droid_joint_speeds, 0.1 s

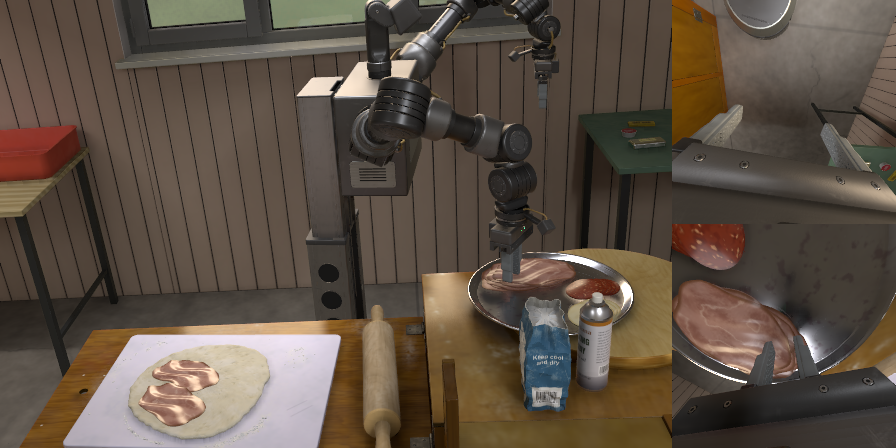R joints -24 123 8 118 -59 17 -23, 390 -508 172, 0 0 -100, -42 -91 0, 27. L joints 139 36 -125 110 -75 35 157, 478 296 308, 0 0 -100, 0 100 0, 110. Torso joints 767. Base. Camera 378 -1934 978, -22 88 -43, 98 20 -9

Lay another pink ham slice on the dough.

[-0.09, 0.01, 0.02, -0.07, 0.04, -0.01, -0.03, 0.75, 0.00, 0.00, 0.00, 0.00, 0.00, 0.00, 0.00, 0.00, 0.000, 0.000, 0.000, 0.00]
